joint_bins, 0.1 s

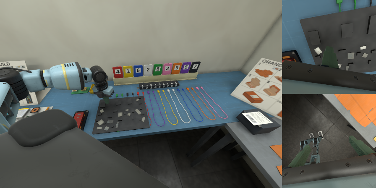R joints 21 117 14 124 120 -86 36, 335 -384 1142, 0 0 -100, 0 -100 0, 110. L joints 98 73 -93 99 84 -76 40, 448 452 887, 0 0 -100, 23 -97 0, 0. Torso joints 459. Base. Head 29 43. Camera 153 40 1381, 64 35 -68, 48 -88 0

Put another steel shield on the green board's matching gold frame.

128 128 128 128 128 128 128 255 128 120 129 122 128 127 126 52 128 128 128 128 128 128
